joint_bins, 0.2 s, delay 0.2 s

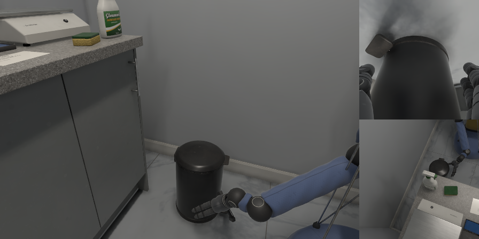R joints -6 4 -31 80 57 -47 -65, 573 -203 144, 42 -42 -81, 70 71 0, 152, tips 0 -92 177, 15 90 178, -15 90 178. Torso joints 492. Camera 463 592 1060, 29 -83 -48, -94 -33 0

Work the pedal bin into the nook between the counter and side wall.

128 128 128 127 127 128 129 255 128 128 128 128 128 128 128 128 128 128
